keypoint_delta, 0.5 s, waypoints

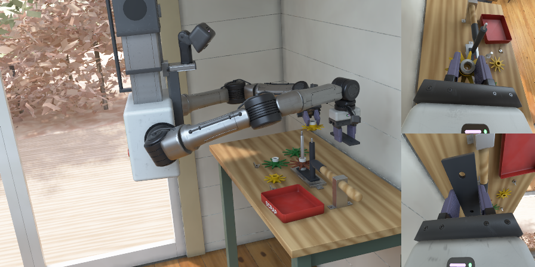R 448 634 1631, 0 100 0, -97 0 -25, 39. L 395 660 1908, 7 47 -88, -100 0 -8, 31. Base. Camera 868, -3 33 94, 100 10 0

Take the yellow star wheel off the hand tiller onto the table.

R500500500490500497509500502 L535606534533501502471500497 B500500500
